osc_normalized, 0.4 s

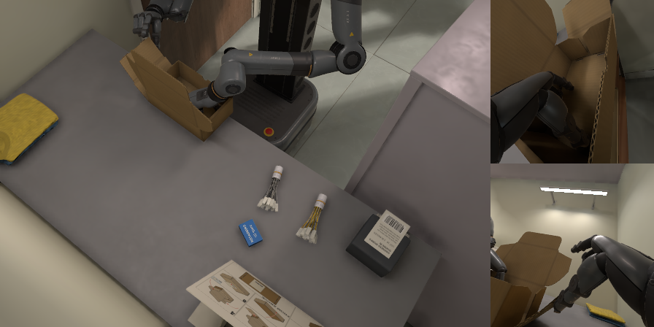R 442 -193 130, 78 56 -27, 35 -4 94, 73, tips 17 -15 121, 29 105 124, 6 44 75, -13 40 67. L 497 51 15, 1 -1 -100, -61 79 -2, 70, tips 17 13 121, 29 -102 124, 6 -44 75, -13 -40 67. Base. Camera 1023 600 1146, -37 -26 -89, -59 81 1

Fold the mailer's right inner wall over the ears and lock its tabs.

[0.091, 0.060, 0.041, 0.243, 0.303, -0.026, -0.46, 0.003, 0.007, 0.000, 0.000, 0.000, 0.000, 0.000, 0.000, 0.000, 0.000, 0.000, 0.000, 0.000, 0.000, 0.000, 0.000, 0.000, 0.000, -0.15, 0.000, 0.000, 0.000, 0.000, 0.000, 0.000, 0.000, 0.000, 0.000, 0.000, 0.000, 0.000, 0.000, 0.000, 0.000]
